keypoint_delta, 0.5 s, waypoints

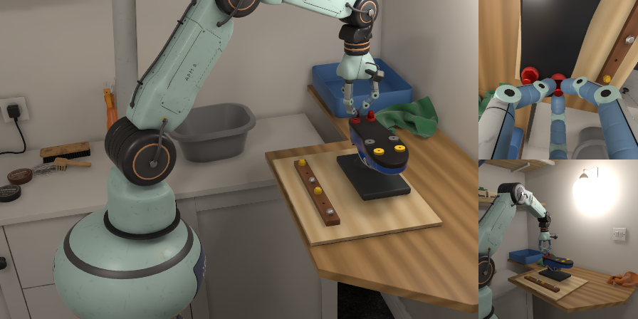R 247 616 1408, 1 100 0, -99 1 10, 9, tips 0 -12 146, 10 6 146, -12 7 146. Base. Camera 1690, -3 46 89, 100 7 0

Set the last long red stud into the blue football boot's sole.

R499504501491500497511500502t500505498i494497497m506496497 B500500500
